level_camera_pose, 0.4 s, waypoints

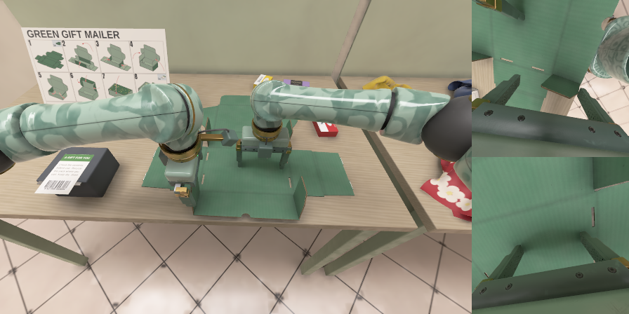R 71 436 347, 0 100 1, 100 0 -6, 109. L -96 375 256, -2 99 14, -4 14 -99, 110. Base. Camera 1230, 0 76 65, 100 0 0
R518609337500600501600500494109 L476594314498599514496514401110 B500500500

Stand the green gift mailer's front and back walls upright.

R518612337502600501600498494110 L476587329498599515496515401110
